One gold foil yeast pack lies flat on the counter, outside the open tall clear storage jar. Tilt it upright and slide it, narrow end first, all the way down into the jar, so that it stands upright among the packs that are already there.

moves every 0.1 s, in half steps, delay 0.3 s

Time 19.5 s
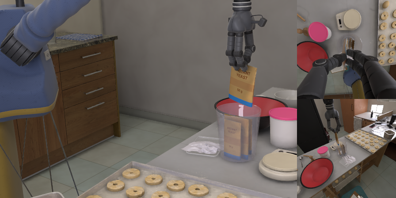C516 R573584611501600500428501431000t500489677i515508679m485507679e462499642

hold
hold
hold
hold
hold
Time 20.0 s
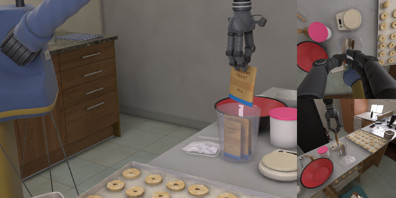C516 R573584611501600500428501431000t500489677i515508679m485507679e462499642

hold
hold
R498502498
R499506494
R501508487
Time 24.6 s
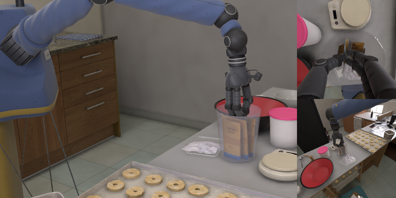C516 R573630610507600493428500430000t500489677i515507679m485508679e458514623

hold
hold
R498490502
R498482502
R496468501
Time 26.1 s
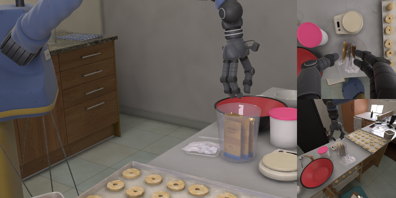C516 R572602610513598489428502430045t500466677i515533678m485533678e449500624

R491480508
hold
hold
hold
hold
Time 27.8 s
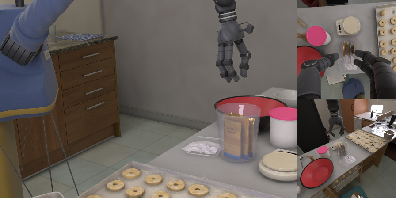C516 R570593612515598487429502430045t500466677i515533678m485533678e445496625

done
